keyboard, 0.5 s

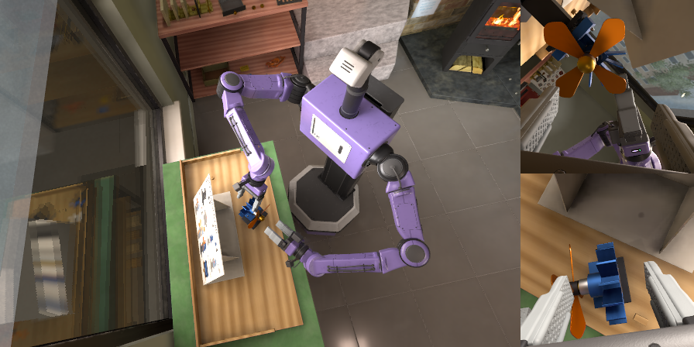R -146 1094 343, -34 87 -37, -73 0 68, 73. L -42 1135 243, -73 2 68, -41 -81 -42, 94. Base. Camera 1314, -8 92 39, 100 9 0

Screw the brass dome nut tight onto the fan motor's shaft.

R> d6 r64 w6 z21
